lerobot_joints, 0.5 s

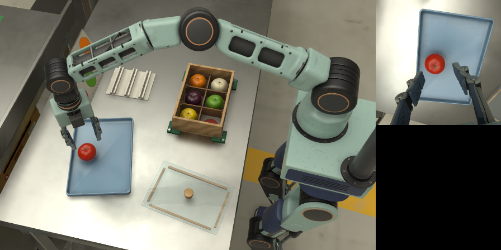R joints 1 67 39 52 -37 72 -100, 670 174 105, -2 1 -100, -76 -65 1, 64. Torso joints 435. Base. Camera 200 723 1174, 15 -53 -84, -96 -27 0
{"j1.pos": 1.0, "j2.pos": 67.2, "j3.pos": 39.0, "j4.pos": 52.1, "j5.pos": -36.9, "j6.pos": 71.6, "j7.pos": -99.9, "grip.pos": 46, "t1.pos": 435.0, "forward.pos": 0.0, "left.pos": 0.0, "turn_left.pos": 0.0}

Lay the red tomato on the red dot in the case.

{"j1.pos": -0.2, "j2.pos": 69.4, "j3.pos": 38.4, "j4.pos": 50.0, "j5.pos": -37.4, "j6.pos": 70.5, "j7.pos": -100.1, "grip.pos": 46, "t1.pos": 435.0, "forward.pos": 0.0, "left.pos": -0.1, "turn_left.pos": 0.0}
